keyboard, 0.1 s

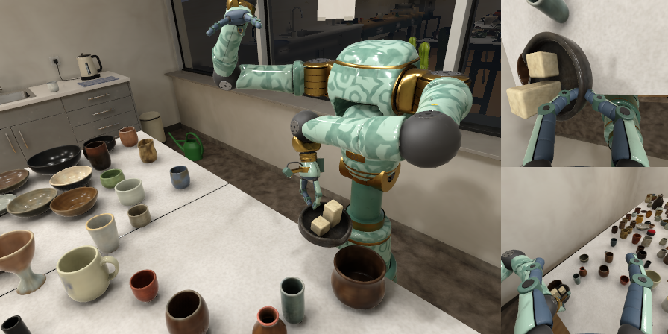R -37 58 673, -10 24 -96, -99 5 12, 83, tips 0 -50 96, 0 49 97. L 96 420 578, 0 93 -37, -47 33 82, 2, tips 0 5 94, 0 -8 97. Camera 561, -4 48 88, 100 9 0

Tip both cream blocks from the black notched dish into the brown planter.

L> x2
